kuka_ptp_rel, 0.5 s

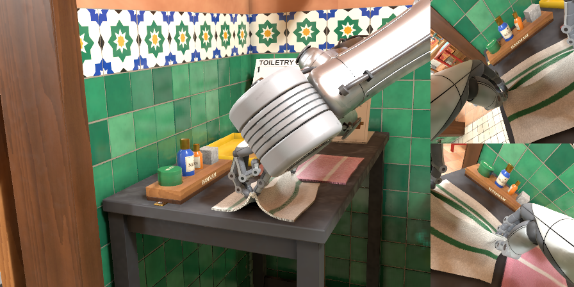R joints 61 35 -71 120 -150 95 -90, 489 -20 865, 1 0 -100, 100 2 1, 4, tips 17 43 132, 27 62 135, 10 63 135, -11 47 60. L joints 42 57 -78 139 14 -87 94, 486 174 867, 0 0 -100, -100 -2 0, 1, tips 20 -55 130, 25 -73 135, 7 -72 134, -11 -46 60. Torso joints 741. Base. Camera 106 1058 1186, 46 -86 -22, -88 -47 -4

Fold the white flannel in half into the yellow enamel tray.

R: PTP_REL {A1 1.79, A2 1.48, A3 3.23, A4 1.58, A5 3.62, A6 1.80, A7 -1.42}
R: GRIP(0.0)
R: SET_thumb({thumb_x 0.8, thumb_y 1.4, thumb_z -0.3})
R: SET_index({index_x -0.3, index_y -1.2, index_z -0.6})
L: PTP_REL {A1 3.09, A2 0.14, A3 2.06, A4 2.88, A5 3.99, A6 -3.47, A7 0.10}
L: GRIP(0.0)
